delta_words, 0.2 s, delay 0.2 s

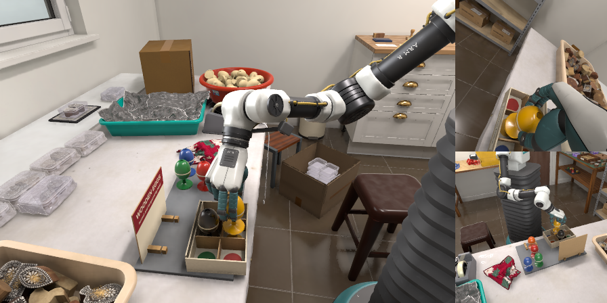R 6 426 460, 0 100 1, -34 1 -94, 40, tips 15 19 124, 24 73 126, 6 74 125, -10 42 56, -22 41 51. Base. Camera 546, -1 52 85, 100 2 0

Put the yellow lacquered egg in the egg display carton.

R right 1 down 9 away 1 close 15t501513498i499493499m500493498r500500500l500500500 B500500500
